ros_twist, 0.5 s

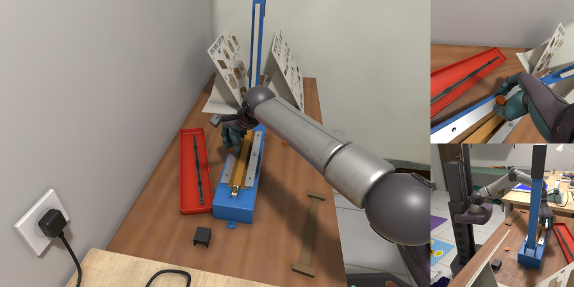R 567 -304 89, 0 0 -100, 37 -93 0, 30, tips 17 25 124, 23 69 125, 6 70 126, -10 41 58, -22 41 53. Base. Camera 607 360 596, 1 -81 -59, -100 1 -4

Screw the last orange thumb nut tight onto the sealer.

twist: {linear: {x: 0.000, y: 0.000, z: 0.000}, angular: {x: 0.00, y: 0.00, z: 0.00}}
gripper: {position: 0.031}
thumb: {thumb_x: -0.001, thumb_y: 0.002, thumb_z: 0.000}
index: {index_x: -0.001, index_y: -0.004, index_z: 0.000}
middle: {middle_x: -0.001, middle_y: -0.005, middle_z: 0.001}
ring: {ring_x: 0.000, ring_y: -0.002, ring_z: 0.007}
little: {little_x: 0.002, little_y: -0.003, little_z: 0.008}
cmd_vel: {linear: {x: 0.000, y: 0.000}, angular: {z: 0.000}}
